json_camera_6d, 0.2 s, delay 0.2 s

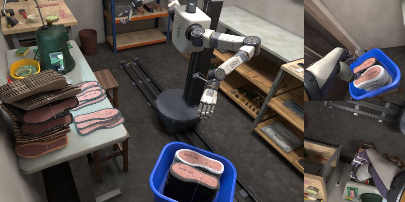R -287 -751 2106, -97 21 14, 25 73 64, 21, tips 15 28 124, 21 65 126, 4 65 126, -13 65 122, -27 67 109. L 257 70 1217, -18 90 40, 34 -32 88, 39, tips 15 -20 124, 21 -74 125, 4 -74 125, -12 -74 122, -27 -77 109. Base. Camera 1706, 6 -76 -65
{"right": {"position": [-0.287, -0.751, 2.106], "rotation": [-0.032, -0.654, 0.756, 0.252, 0.726, 0.640], "gripper": 0.021, "thumb": [0.015, 0.028, 0.124], "index": [0.021, 0.065, 0.126], "middle": [0.004, 0.065, 0.126], "ring": [-0.013, 0.065, 0.122], "little": [-0.027, 0.067, 0.109]}, "left": {"position": [0.257, 0.070, 1.217], "rotation": [-0.922, -0.292, 0.253, 0.344, -0.323, 0.881], "gripper": 0.039, "thumb": [0.015, -0.020, 0.124], "index": [0.021, -0.074, 0.125], "middle": [0.004, -0.074, 0.125], "ring": [-0.012, -0.074, 0.122], "little": [-0.027, -0.077, 0.109]}, "base": [0.000, 0.000, 0.000]}

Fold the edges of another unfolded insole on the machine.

{"right": {"position": [-0.288, -0.751, 2.106], "rotation": [-0.031, -0.655, 0.755, 0.253, 0.726, 0.640], "gripper": 0.022, "thumb": [0.015, 0.028, 0.124], "index": [0.020, 0.066, 0.126], "middle": [0.004, 0.065, 0.126], "ring": [-0.013, 0.065, 0.122], "little": [-0.027, 0.068, 0.109]}, "left": {"position": [0.257, 0.070, 1.217], "rotation": [-0.922, -0.293, 0.253, 0.344, -0.322, 0.882], "gripper": 0.040, "thumb": [0.015, -0.019, 0.125], "index": [0.022, -0.074, 0.125], "middle": [0.004, -0.074, 0.125], "ring": [-0.012, -0.074, 0.122], "little": [-0.027, -0.077, 0.109]}, "base": [-0.015, 0.067, -0.250]}
